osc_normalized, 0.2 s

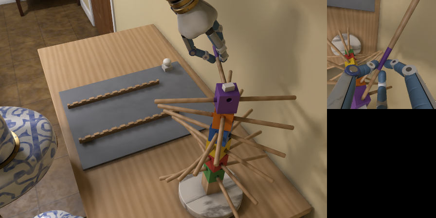R 645 -137 382, 50 -16 -85, 76 -38 52, 15, tips 0 -15 148, 13 7 148, -13 9 147. Base. Camera 284 -680 807, 28 67 -68, 92 -38 0

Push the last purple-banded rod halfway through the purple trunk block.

[-0.030, -0.080, 0.005, 0.007, -0.001, 0.001, 1.00, 0.000, 0.000, 0.000, 0.000, 0.000, 0.000, 0.000, 0.000, 0.000, 0.000, 0.000, 0.000]
